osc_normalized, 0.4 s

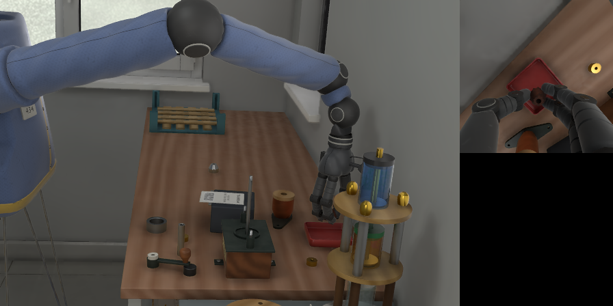R 948 -119 72, -1 -3 -100, -66 -75 4, 19, tips 0 -21 175, 15 19 177, -15 22 178. Base. Camera 702 -1703 737, -1 95 -31, 100 3 6

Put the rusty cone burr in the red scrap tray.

[-0.004, 0.011, -0.056, 0.000, 0.000, 0.000, 0.94, 0.000, 0.000, 0.000, 0.000, 0.000, 0.000, 0.000, -0.006, -0.005, 0.000, 0.000, 0.000]
